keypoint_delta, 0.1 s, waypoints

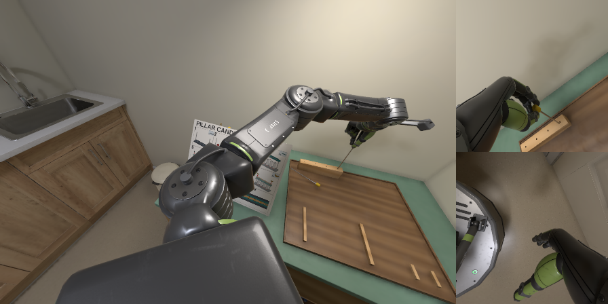R 193 990 -372, -74 67 1, 67 74 -8, 96, tips 15 -12 123, 21 106 124, 4 106 125, -13 107 122, -28 104 102. L 527 398 494, 3 100 4, -44 5 -90, 2, tips 14 -36 123, 25 -58 126, 6 -49 122, -10 -40 62, -21 -39 56. Base. Head 73 42. Camera 1427, 0 67 74, 100 0 0

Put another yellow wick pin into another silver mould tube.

R499499500501500500501500500t500500500i500500500r500500500 L501497499500501505496501497t504489497i497512496m500501500r500500497l500500498 B500500500 E498500
